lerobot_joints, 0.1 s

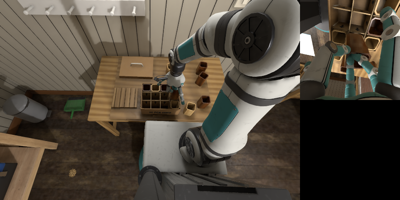R joints -13 9 136 -4 40 60, 389 67 228, -8 -6 -99, 72 -69 -2, 6, tips 0 -11 144, 89 -29 145, 6 10 144, -6 9 144, -100 -33 140. Torso joints 759. Base. Camera 2 190 902, 42 2 -91, 4 -100 0
{"j1.pos": -13.2, "j2.pos": 9.2, "j3.pos": 135.9, "j4.pos": -3.6, "j5.pos": 40.2, "j6.pos": 59.6, "grip.pos": 4, "thumb_x.pos": 0.0, "thumb_y.pos": -11.2, "thumb_z.pos": 143.7, "index_x.pos": 88.8, "index_y.pos": -28.9, "index_z.pos": 145.4, "middle_x.pos": 5.9, "middle_y.pos": 9.6, "middle_z.pos": 144.0, "ring_x.pos": -5.7, "ring_y.pos": 9.3, "ring_z.pos": 143.9, "little_x.pos": -99.8, "little_y.pos": -32.6, "little_z.pos": 140.1, "t1.pos": 758.8, "forward.pos": 0.0, "left.pos": 0.0, "turn_left.pos": 0.0}

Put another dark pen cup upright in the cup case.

{"j1.pos": -13.3, "j2.pos": 10.3, "j3.pos": 135.6, "j4.pos": -4.5, "j5.pos": 39.8, "j6.pos": 60.5, "grip.pos": 0, "thumb_x.pos": 0.0, "thumb_y.pos": -1.0, "thumb_z.pos": 137.3, "index_x.pos": 88.7, "index_y.pos": -29.0, "index_z.pos": 145.5, "middle_x.pos": 0.9, "middle_y.pos": 1.4, "middle_z.pos": 138.6, "ring_x.pos": -0.6, "ring_y.pos": 1.1, "ring_z.pos": 138.6, "little_x.pos": -100.8, "little_y.pos": -32.8, "little_z.pos": 139.6, "t1.pos": 758.8, "forward.pos": 0.0, "left.pos": -0.1, "turn_left.pos": 0.0}
